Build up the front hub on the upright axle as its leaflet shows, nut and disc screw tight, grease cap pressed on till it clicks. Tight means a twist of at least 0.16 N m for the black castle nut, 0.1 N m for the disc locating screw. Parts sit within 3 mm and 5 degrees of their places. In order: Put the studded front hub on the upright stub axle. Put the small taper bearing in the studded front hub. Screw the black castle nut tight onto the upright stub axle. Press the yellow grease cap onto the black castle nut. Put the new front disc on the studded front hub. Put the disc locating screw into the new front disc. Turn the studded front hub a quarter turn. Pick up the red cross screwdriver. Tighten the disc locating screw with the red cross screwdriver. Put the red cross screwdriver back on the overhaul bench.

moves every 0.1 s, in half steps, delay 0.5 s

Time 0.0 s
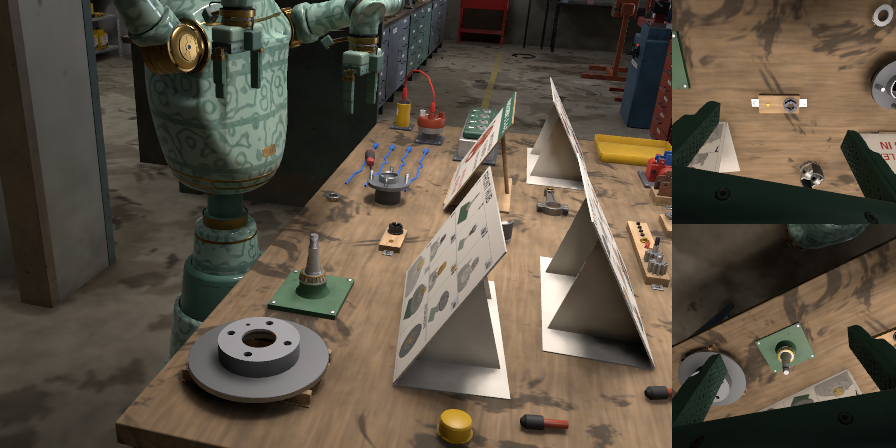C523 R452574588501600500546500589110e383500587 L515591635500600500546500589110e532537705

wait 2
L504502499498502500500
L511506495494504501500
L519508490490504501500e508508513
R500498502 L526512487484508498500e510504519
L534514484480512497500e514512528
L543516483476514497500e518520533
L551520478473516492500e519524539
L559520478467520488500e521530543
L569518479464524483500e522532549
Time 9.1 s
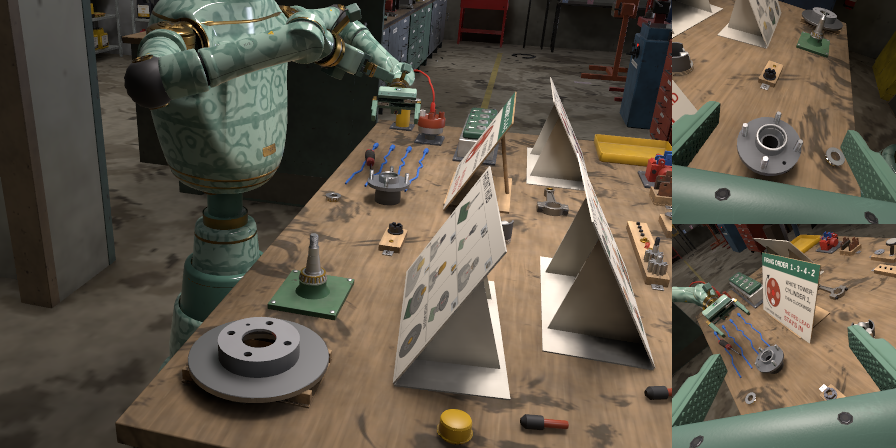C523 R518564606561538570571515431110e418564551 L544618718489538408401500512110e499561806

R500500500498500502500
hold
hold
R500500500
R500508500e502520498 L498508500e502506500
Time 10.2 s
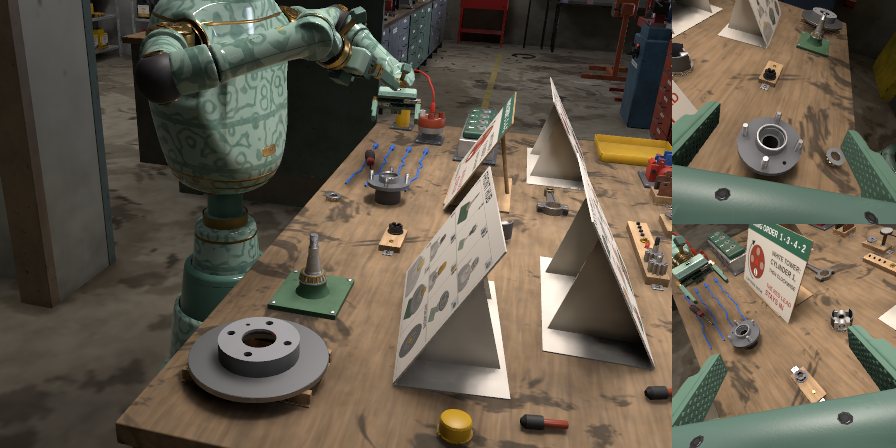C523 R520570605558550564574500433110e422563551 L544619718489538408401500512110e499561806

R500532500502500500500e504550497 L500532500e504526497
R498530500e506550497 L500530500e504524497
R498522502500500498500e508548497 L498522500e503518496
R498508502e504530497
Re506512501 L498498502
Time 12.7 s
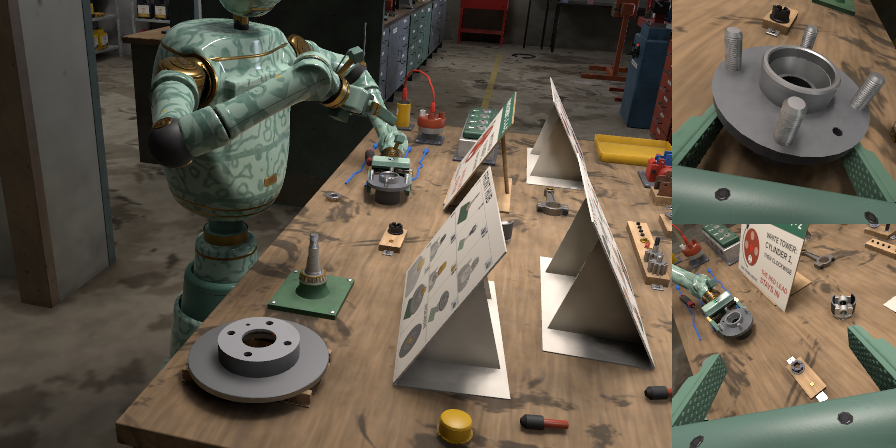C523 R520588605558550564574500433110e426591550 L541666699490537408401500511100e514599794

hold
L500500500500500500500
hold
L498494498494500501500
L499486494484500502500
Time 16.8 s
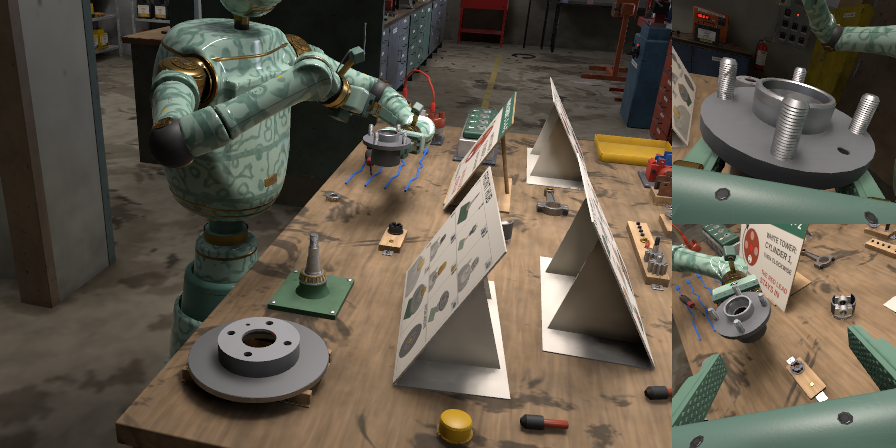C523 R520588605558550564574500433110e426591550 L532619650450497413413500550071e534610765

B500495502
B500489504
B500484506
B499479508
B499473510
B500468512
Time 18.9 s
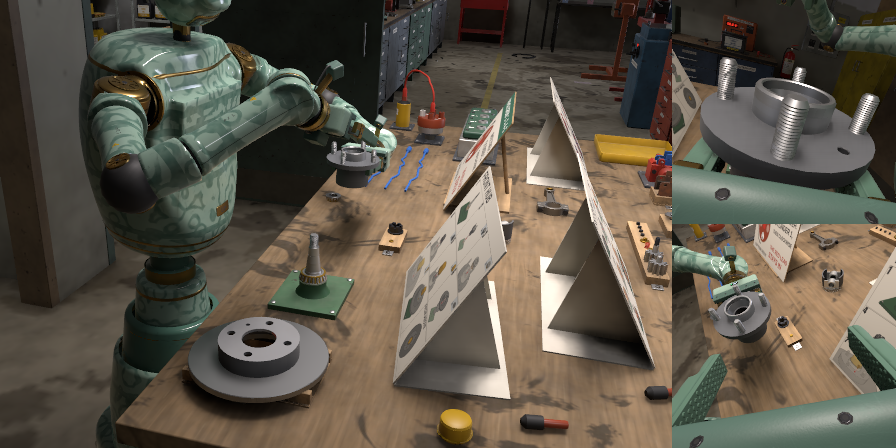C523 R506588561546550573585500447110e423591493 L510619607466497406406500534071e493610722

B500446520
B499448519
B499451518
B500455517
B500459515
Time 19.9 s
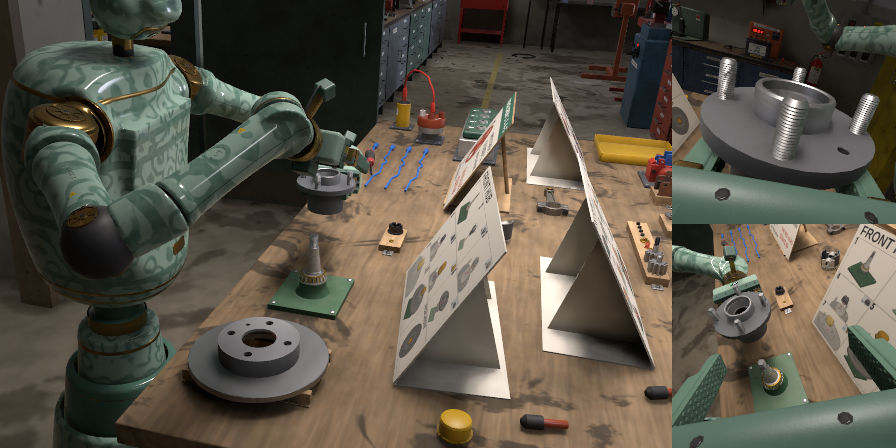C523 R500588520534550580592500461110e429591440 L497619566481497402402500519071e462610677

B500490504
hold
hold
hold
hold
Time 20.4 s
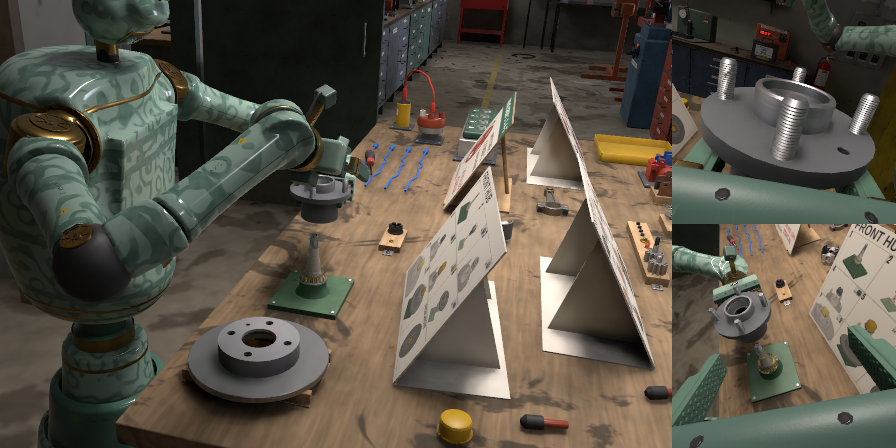C523 R500588510531550581593500464110e432591425 L495619555484497401401500516071e455610664

hold
L493502491
L490510483
L489514478500500500500
L491514479
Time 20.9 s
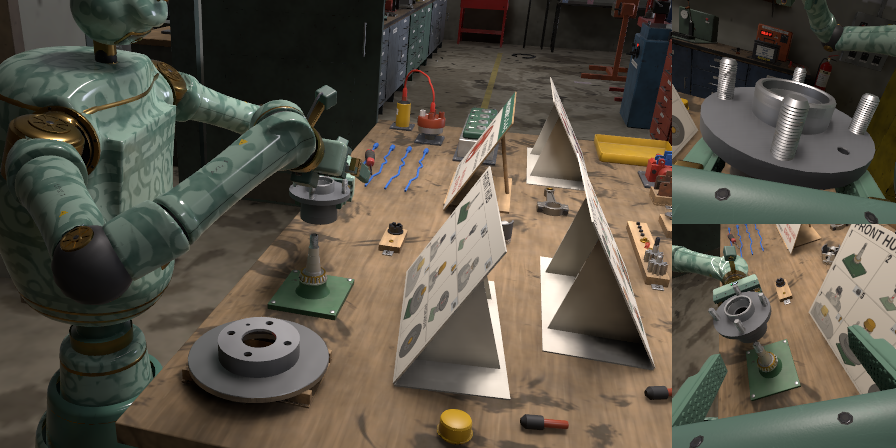C523 R500588509531550581594500465110e432591423 L495619555485497401401500515071e454610662

L490520485
L493526493
L496530499500500500500
L498536500502500498511
L496540499
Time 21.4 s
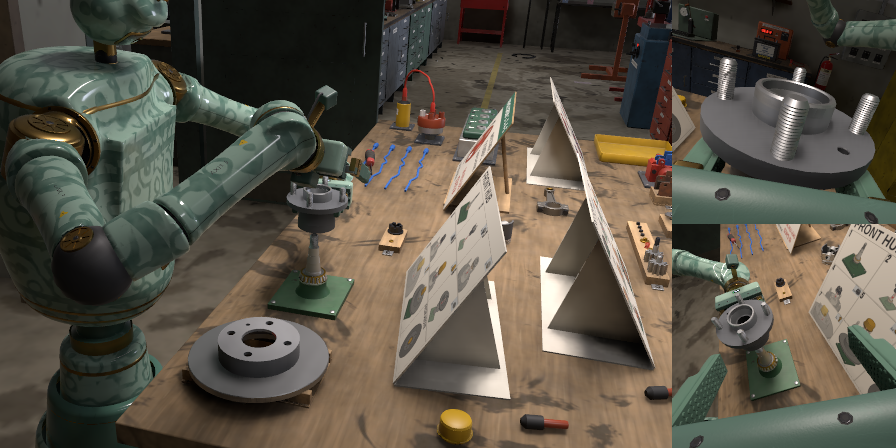C523 R500589509531550581594500465110e432591423 L493623551485498401401500515071e455612660

L496540499500500500500
L496538499
L496540499500500500500
L498536500
L498528500500500500500
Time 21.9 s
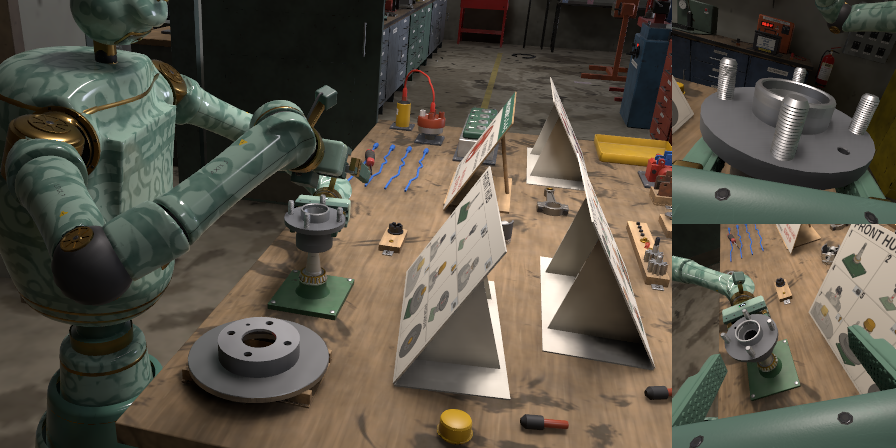C523 R500589509531550581594500465110e432591423 L493634549485499401401500515079e454616657

L498522500
L496518499500500500511
L496516499502500498500e504498497
L496514497504500499500
L496516497510500499500
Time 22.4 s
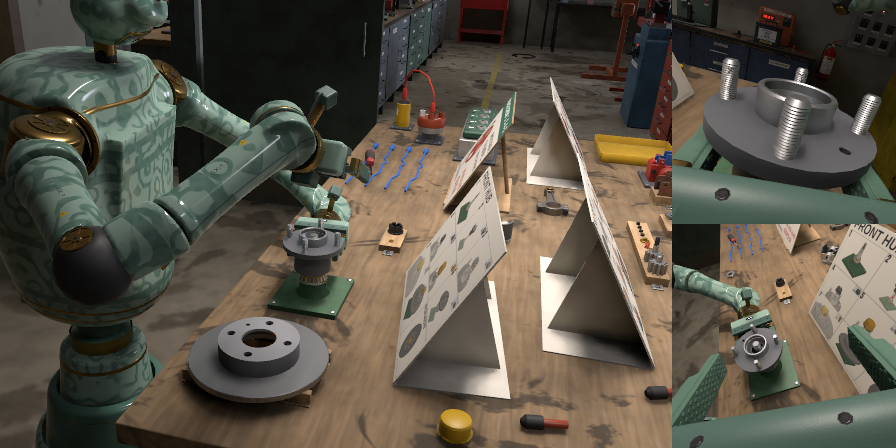C523 R500589509531550581594500465110e432591423 L493646549485500401401500515081e453622654

L496524499514500500500
L498518502510500499500
hold
hold
hold
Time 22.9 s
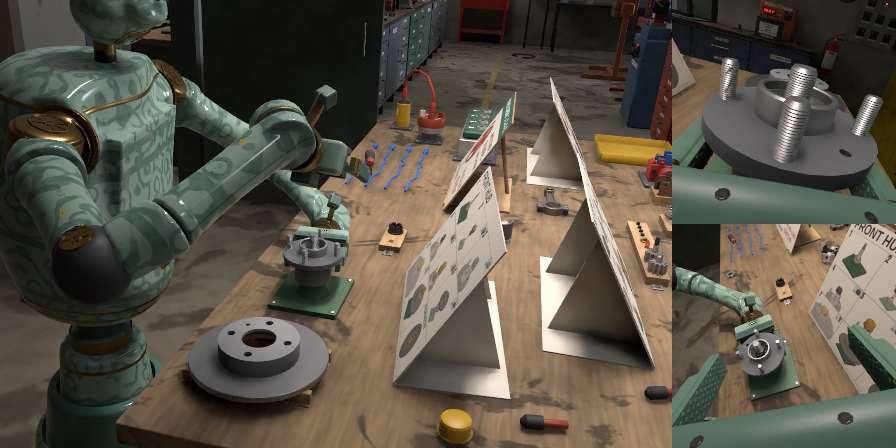C523 R499588509531550581594500465110e432591423 L493651549485503401401501515092e454623652

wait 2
R493504477479500507460 L504500531506500499500
R488510452458500515500 L508502560512500500500
R485508442449500518500 L509500572514500498500
R486508440449502518500 L511496572514500498500
R486508436449506520500 L512480574518500498500
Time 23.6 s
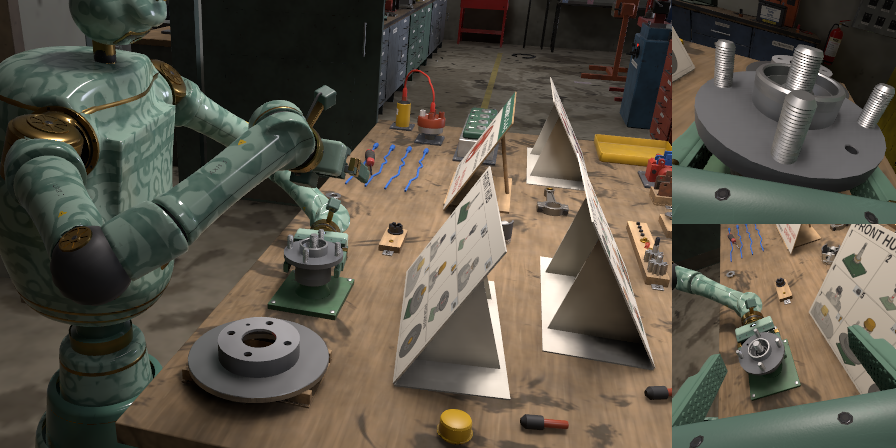C523 R499588509531550581594500465110e432591423 L492654549485509402401500515092e454622652

R484508435449510520500 L510460574521498497500
R484504437451514522500 L510434564527494495500
R484502437453518522500 L509416554531492496500
R484502435453522522500 L508426566535492496500
R483502433454526524500 L505448587539494497500
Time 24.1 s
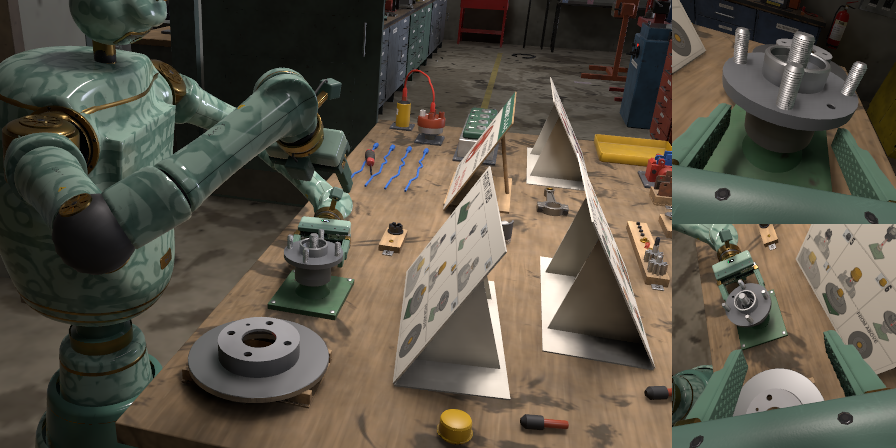C523 R497591497523576560593500464070e434580423 L495655564485519403401500515092e452616660

R481502427465532522500 L506462606543494498500
R480508423476538515500 L507472618545494498500
R483540429487546508500 L504474622545494498500
R487574446496552503500 L505478620543494498472
R490596456500554502500 L506486622542490499500
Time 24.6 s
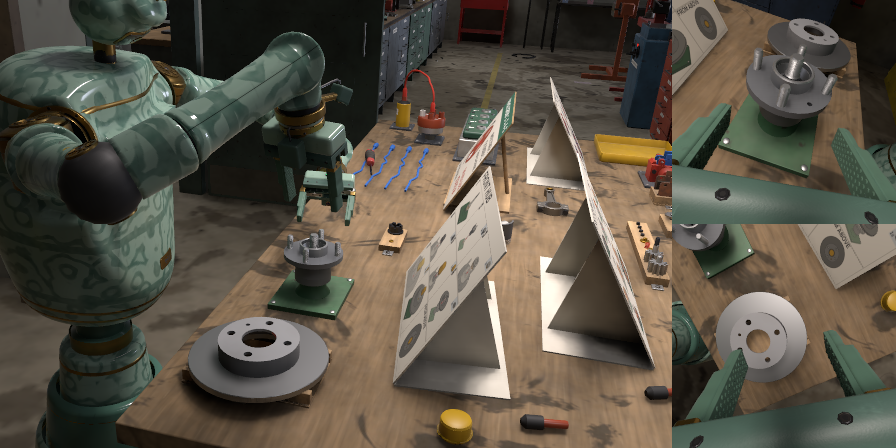C523 R492592480511597520587500451070e437565427 L497638582492544411400500509092e446596674

R491594464500550500500 L506494624544486502500
R493558479500532498500 L506504626542480503500
R497518494 L506514626540474505500
L505520630539472507500
L503524630539470509500
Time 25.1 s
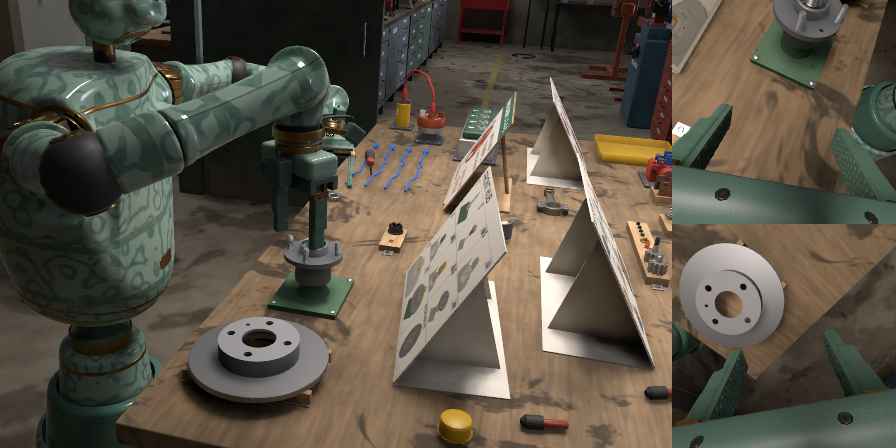C523 R488601462500600500562500421070e432565423 L499630613499575434400501502075e435584682

L504530624535466511500
L503538619531464510500
L501546615525460509500
L501552613521456509500
L502556609517454510500e521504495
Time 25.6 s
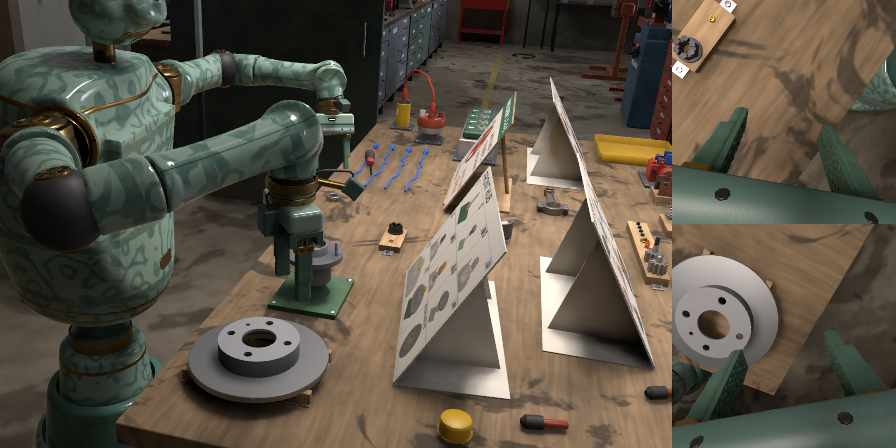C523 R487614458500600500541500409070e428573420 L501632647506594467402500481064e427581684

L501554601513456510500e525502491
L500532563509472505500
L499512522
hold
hold
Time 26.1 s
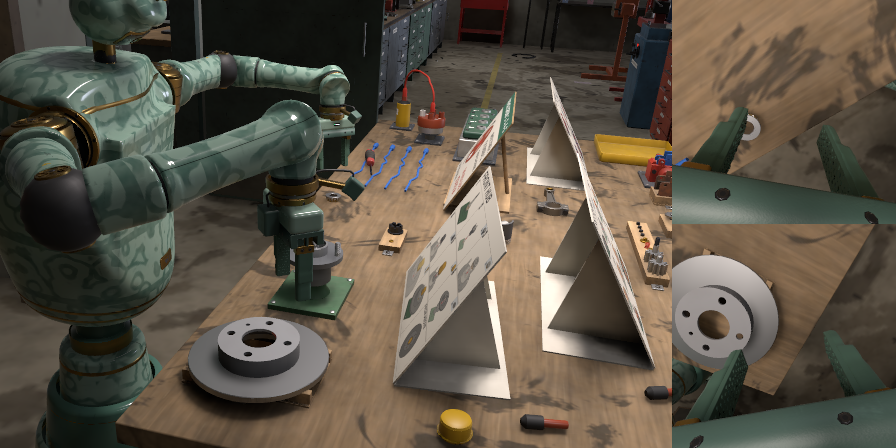C523 R487614458500600500541500409070e428573420 L501643679504600494415500447064e427582685

L504530503500500500500
L505560507
L505570509
L505562507
L502550502
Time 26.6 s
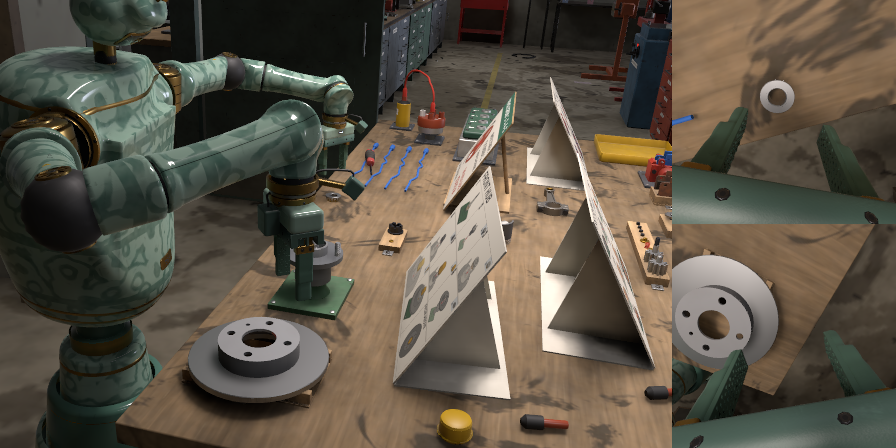C523 R487614458500600500541500409070e428573420 L502650693500600500429500430064e431582683

L500540500
L500522502
L500506500
hold
L498498500
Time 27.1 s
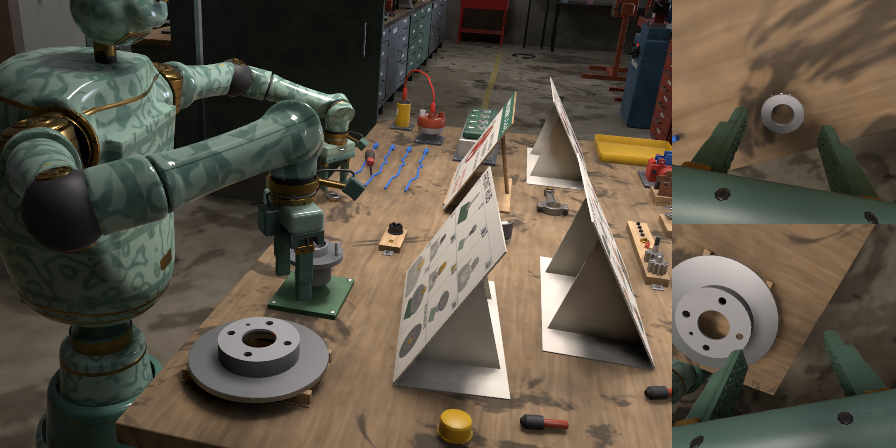C523 R487614458500600500541500409070e428573420 L503664695500600500429500430064e436586681

hold
L500498500500500500469
hold
hold
hold
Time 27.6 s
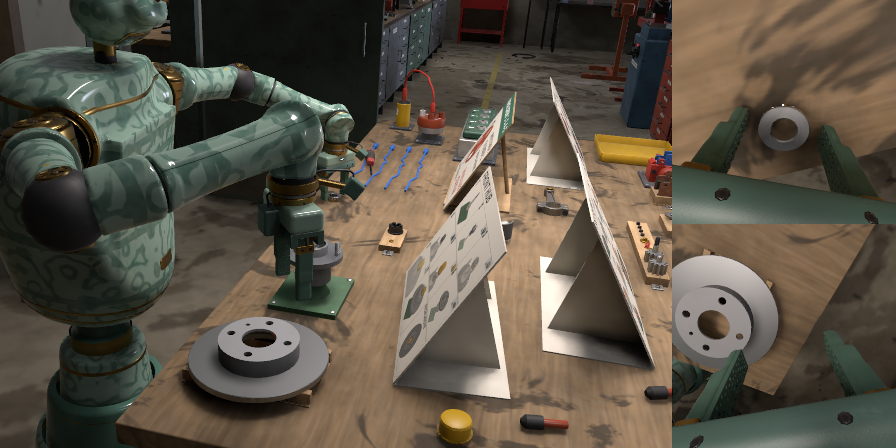C523 R487614458500600500541500409070e428573420 L503669695500600500429500430064e437588680

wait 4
L498498500
hold
hold
hold
L498468498
L499436492
L497410475
L497398461
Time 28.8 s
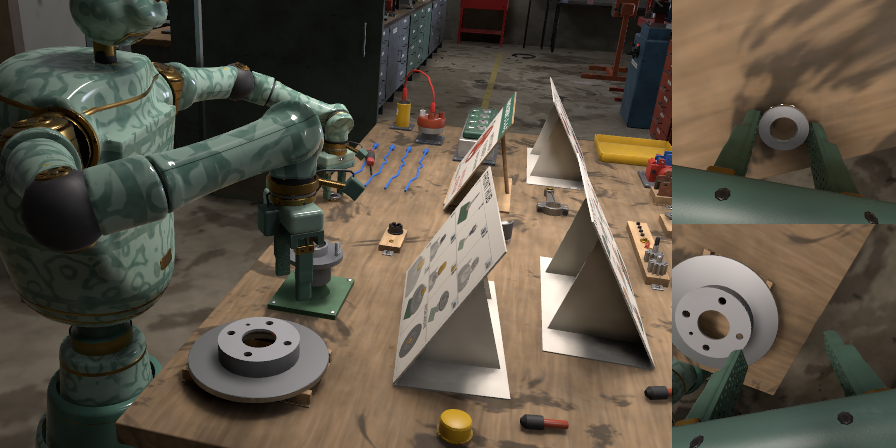C523 R487614458500600500541500409070e428573420 L503669695500600500429500430043e437588680

L496394455
L496398451
L496412441
L495426429
L495446417
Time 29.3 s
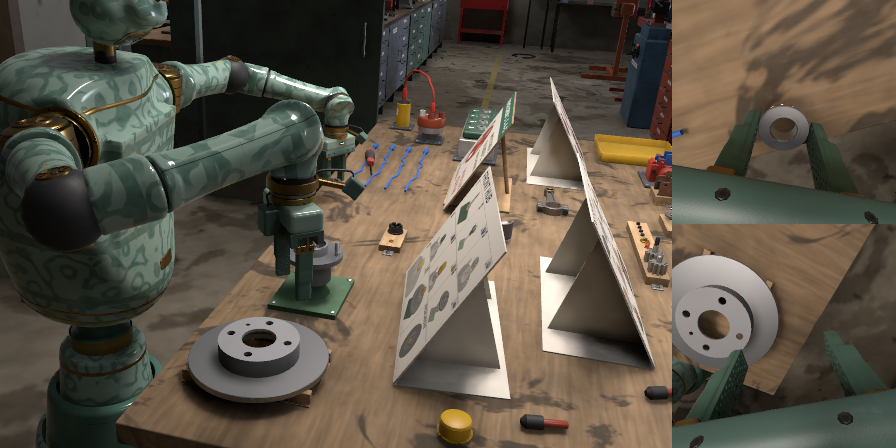C523 R487614458500600500541500409070e428573420 L503655691501600500429501430043e433584682

L492466404
L492482392
L491492384
L491498382
L490500380
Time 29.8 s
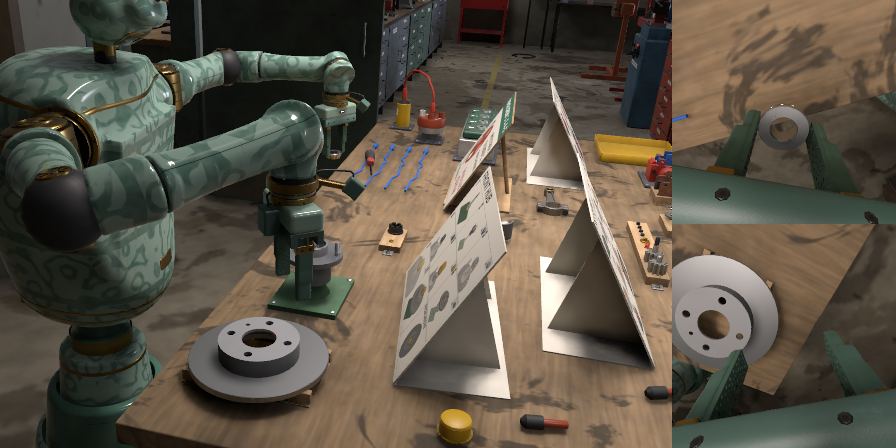C523 R487614458500600500541500409070e428573420 L501631676501600501429501430043e429579684

L490500380e550494476
L490500380e556492469
L491500380
L491500380
L489500382
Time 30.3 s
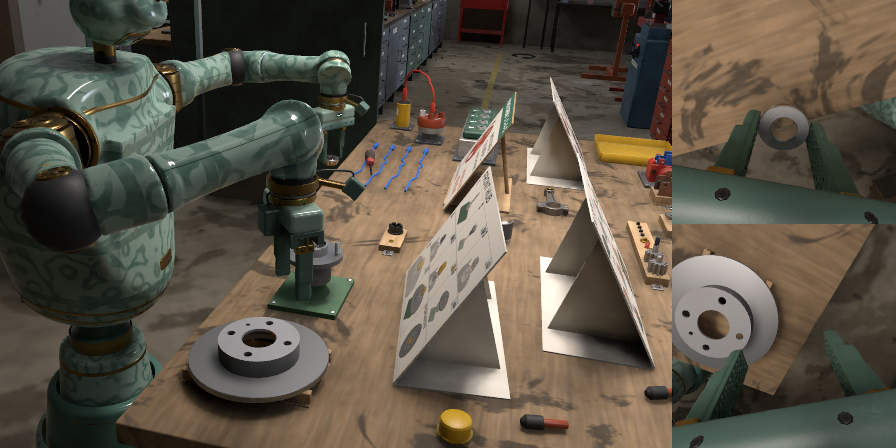C523 R487614458500600500541500409070e428573420 L499627646500600501429501430043e435579682

L490500380
L490500380
L489500382
L491498380
L491498380
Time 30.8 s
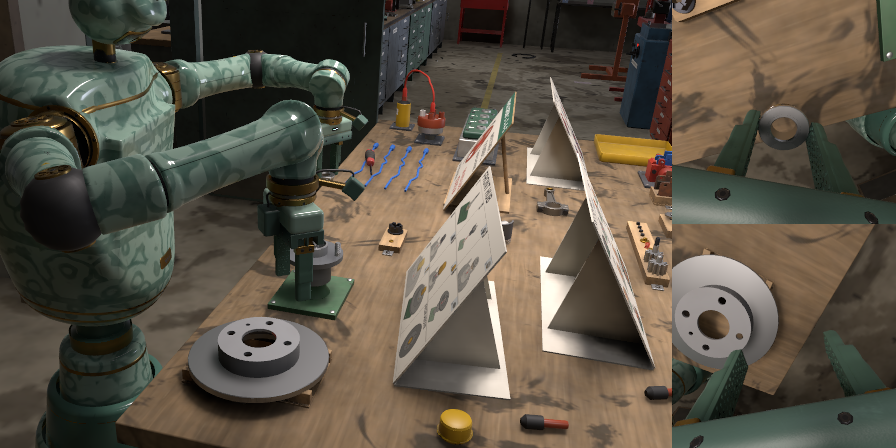C523 R487614458500600500541500409070e428573420 L497628614500600501429500430043e451578672

L490500380
L489502382
L490510388498500498500
L491518400
L494514441
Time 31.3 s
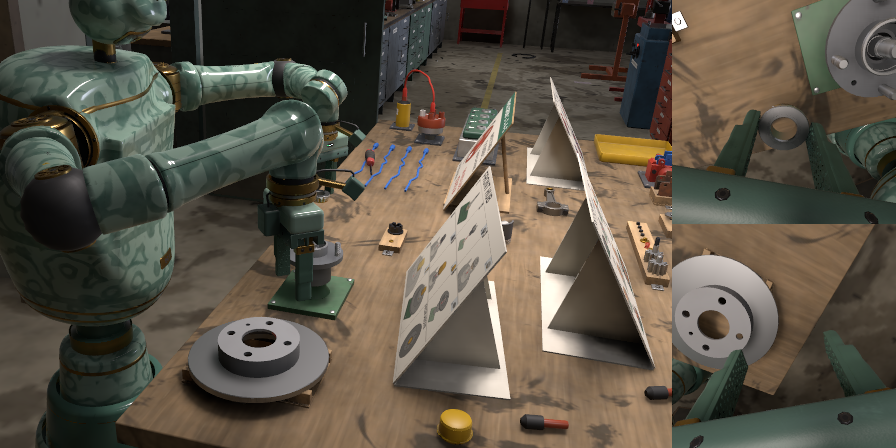C523 R487614458500600500541500409070e428573420 L495627582499600501429500430043e470579653

L497504479
hold
hold
L501510506
L505520511500502500500
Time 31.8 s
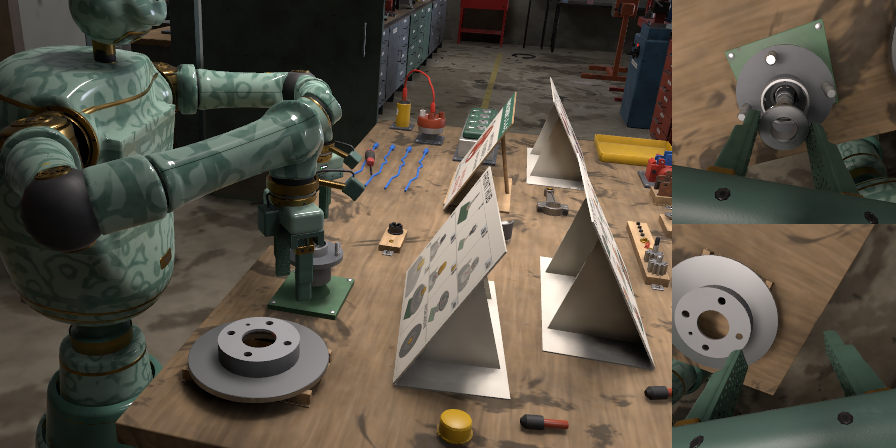C523 R487614457500600500541500409070e428573420 L492630553500600501429500430043e481581626

L505526511
L501530506
L500530502
L500528500
L498524502
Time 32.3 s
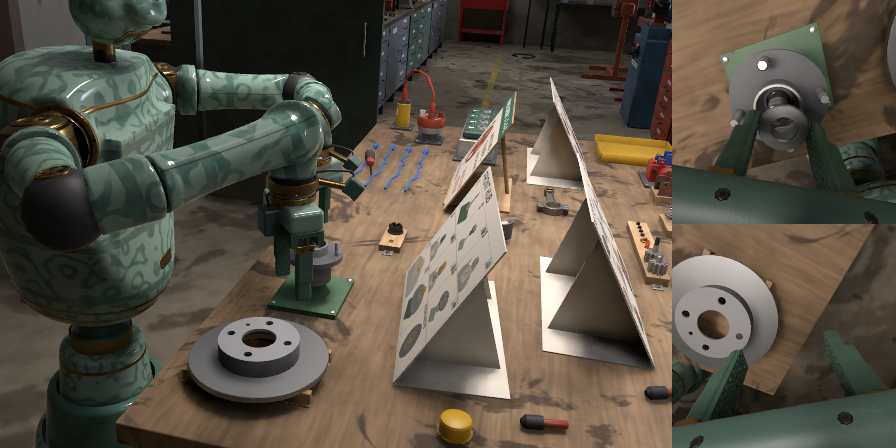C523 R487614457500600500541500409070e428573420 L492632553500600500429500430043e481582624

L498518502
L498508500500500500500
L500502500500500500511
hold
hold
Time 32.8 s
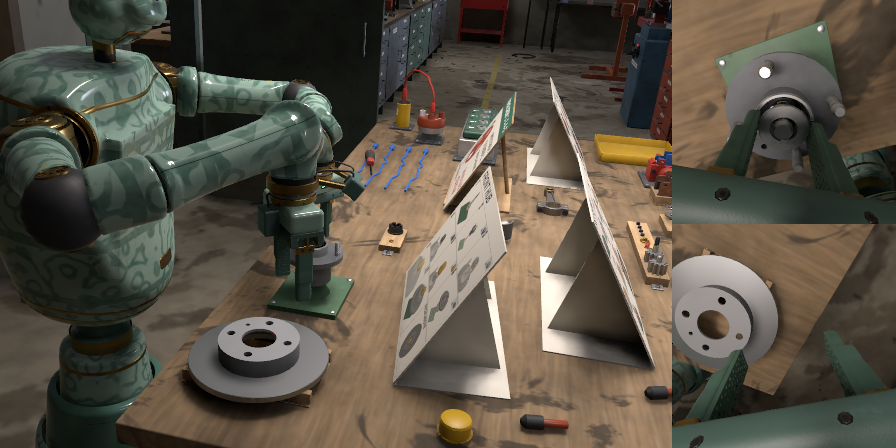C523 R487614457500600500541500409070e428573420 L493640554500600500428500430043e481587626

hold
hold
hold
L498472500
L502444502500498500492
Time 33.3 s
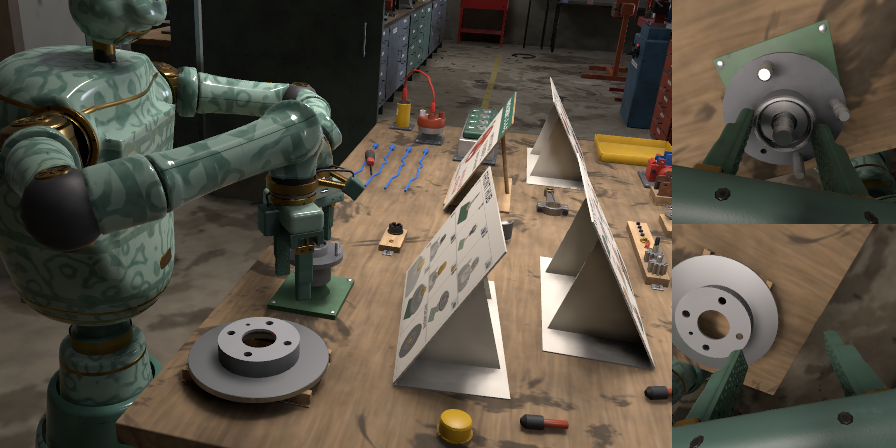C523 R487614458500600500541500409070e428573420 L493641554500600500428500431054e480588626

L513442522500488500500
L528460550502474500500
L548478579500460500500
L560492597500450500500e477504570
L565498605502446500500e475508565
L565498607502444500500
L565498607500444500500
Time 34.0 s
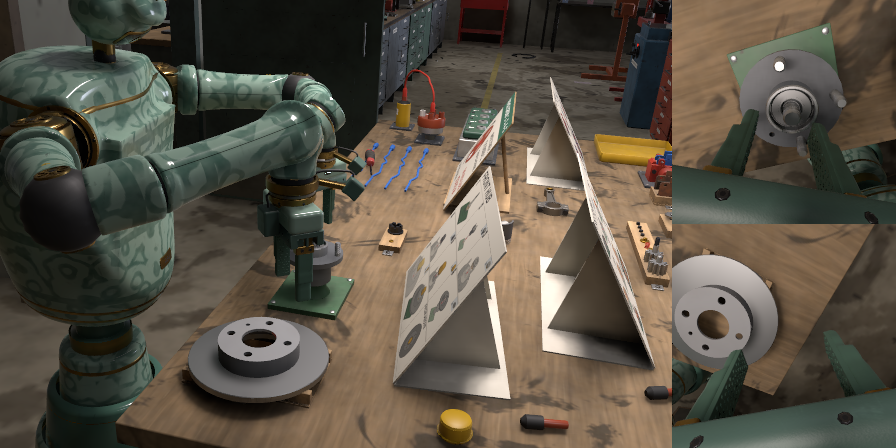C523 R487614457500600501541500409070e428573420 L495632558500600500433500426046e480583628

L565498607500446500500
L565498607502446500500
L565498605502444498500
L565498605502444498500
L565502605502444498500
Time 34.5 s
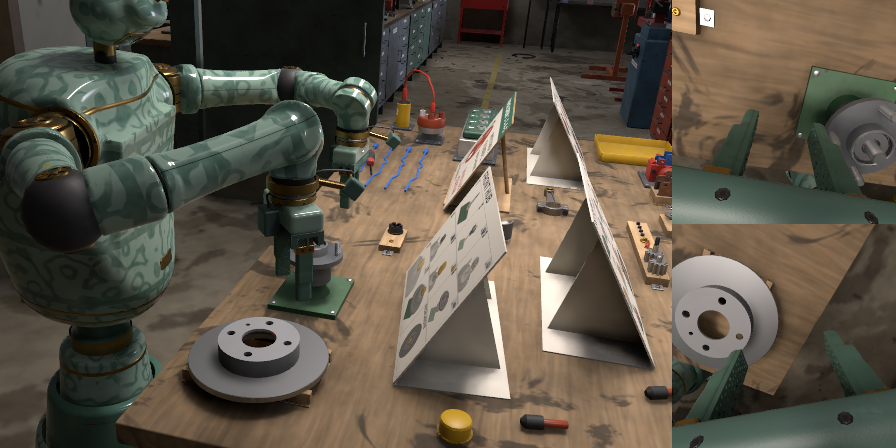C523 R487614457500600500541500409070e428573420 L512630584500600500475499403046e475582644

L558518596502444498500
L550540581502446498500
L538572561502446498500
L527592542502450498500
L514566520502468498500
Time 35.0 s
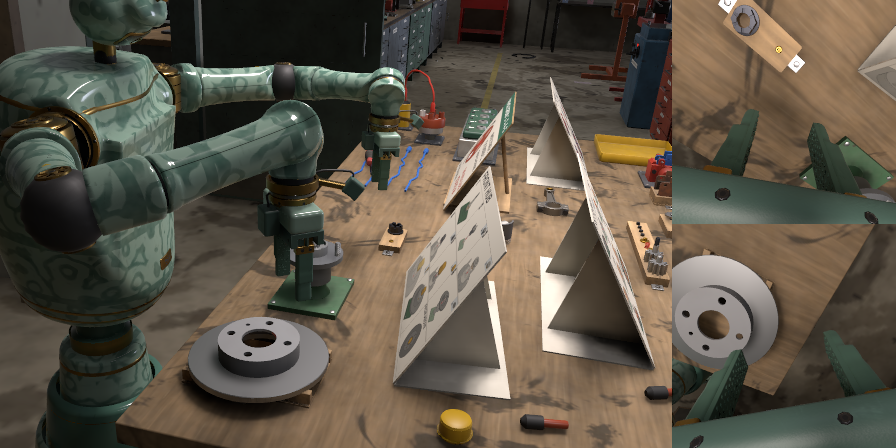C523 R487614457500600500541500409070e428573420 L530629613499600499527499404046e470582653

hold
L500502498
hold
L500506500
L502530502500500500500
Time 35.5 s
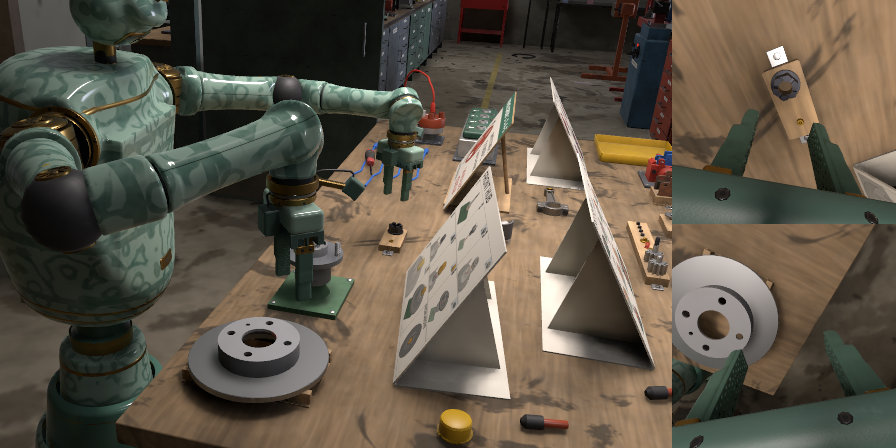C523 R487614458500600500541500409070e428573420 L540646631499600499569500428046e471588650

L503556504500498500500
L503564504
L503560504500498498500
L502550502
L500538500
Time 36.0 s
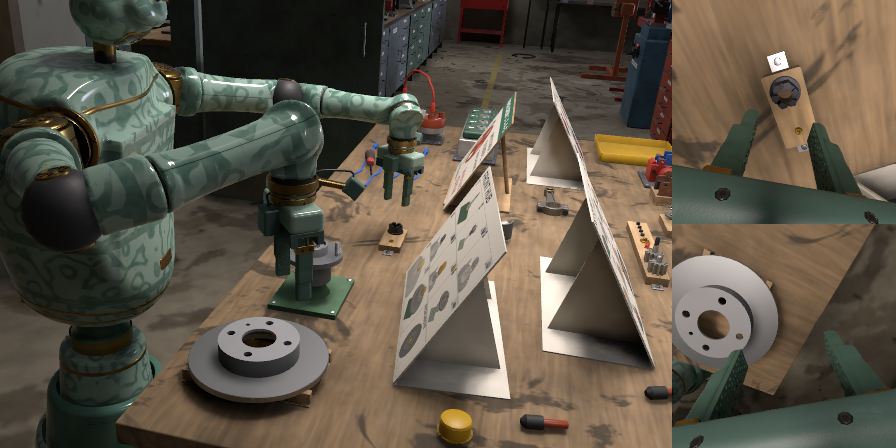C523 R487614458500600500541500409070e428573420 L541648631500600500571500429046e471590650

L500520500
hold
hold
L498498500500500500474
hold
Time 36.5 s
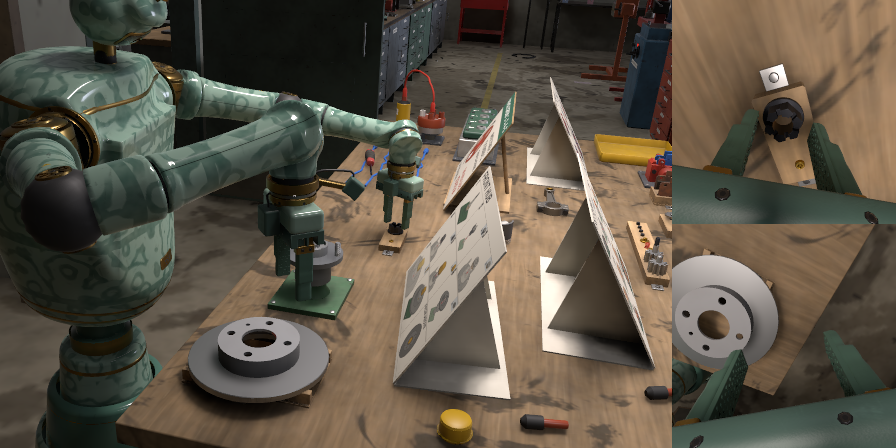C523 R487614458500600500541500409070e428573420 L542664632500600500572500430046e471598646

hold
hold
hold
hold
L496466497500498500500
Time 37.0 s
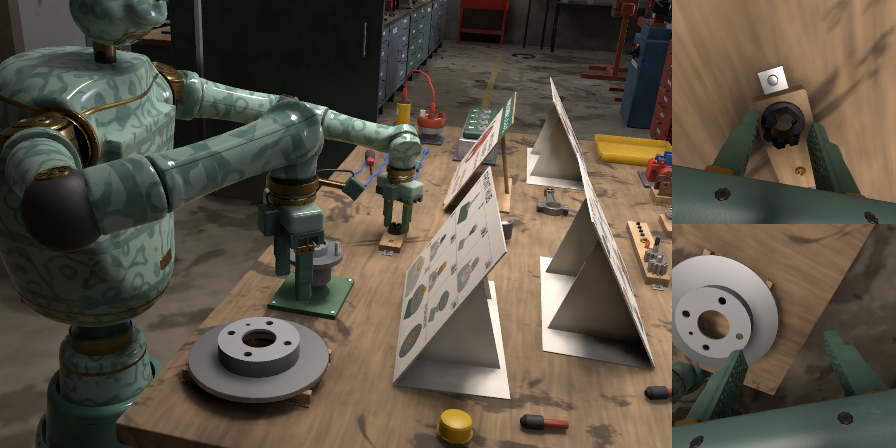C523 R487614458500600500541500409070e428573420 L542666632500600500572500430031e471599645

L493430491500492500500
L487402478500480500500
L476390465500468500500
L470392454500462502500
L465406445500460502500
L458426434500460502500e500482502
L450448423500462502500
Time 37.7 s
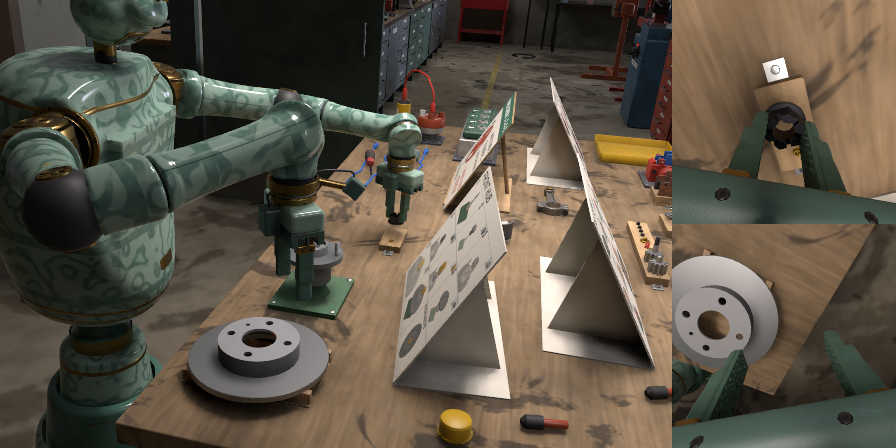C523 R487614458500600500541500409070e428573420 L541656631500600500575500434030e471596648

L441470408500462500500
L435488399500460500500
L433498394500460502500
L432498390498462502500e519510466
L430500390498462502500e522506458
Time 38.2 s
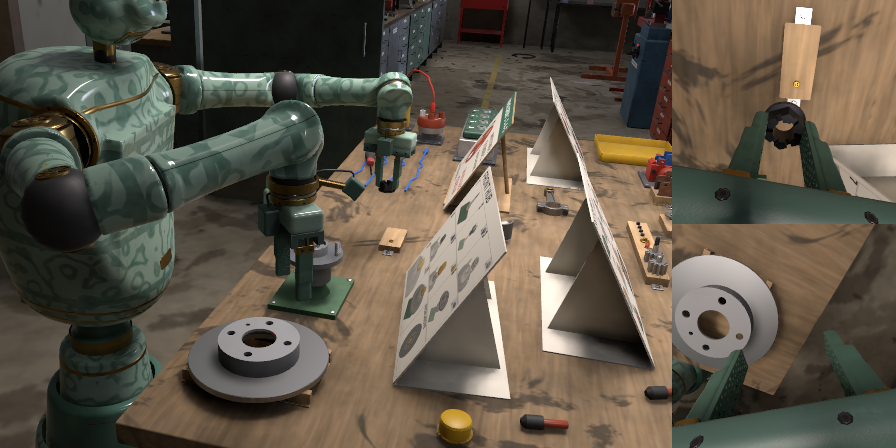C523 R487614457500600500541500409070e428573420 L532632616500600500593500464030e470586652

L429500392500460502500e525506451
L431500392500460500500e526504443
L431500392500462500500e525506435
L429500392498462500500e524512422
L435500399498464500500e519518420
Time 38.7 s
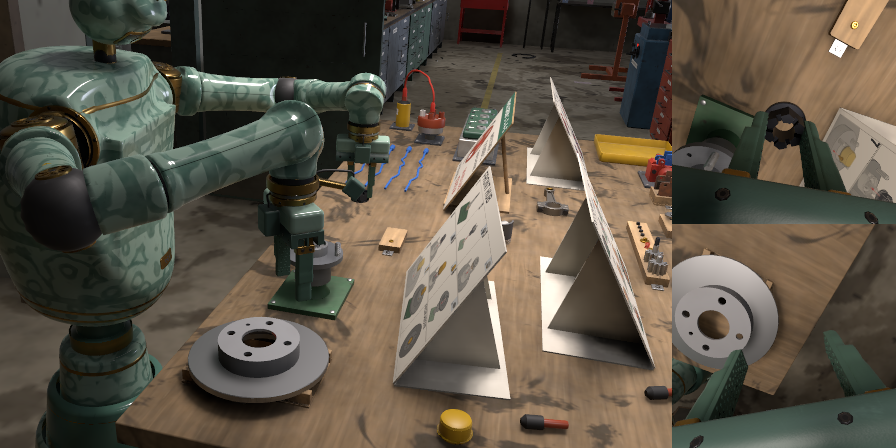C523 R487614458500600500541500409070e428573420 L515629589501600500600499499030e472589647

L458498436498478502500
L485498478
hold
L500500502500500500500
hold
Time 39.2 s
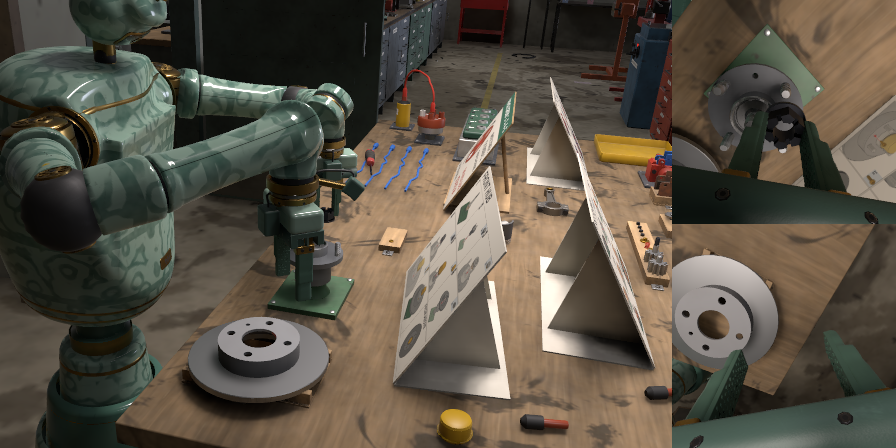C523 R487614457500600500541500409070e428573420 L496630560501600500594499535030e479591631

L498502500500494500500
L500508500500490500500
L500510502500488498500
L500510502500488498500
L500510500500490500500
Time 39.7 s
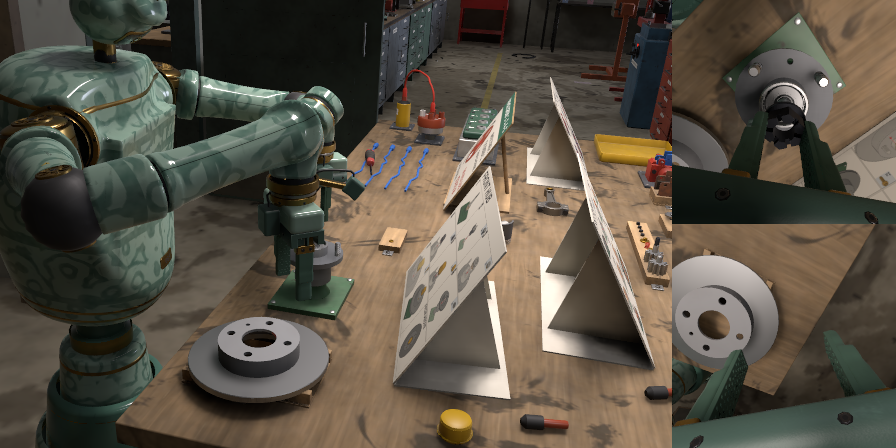C523 R487614458500600500541500409070e428573420 L493630555500600500591500541030e480592624

L500510500500492500500
L500510500500492500500
L500510502500492500500
L498510502500494500500
L498510500
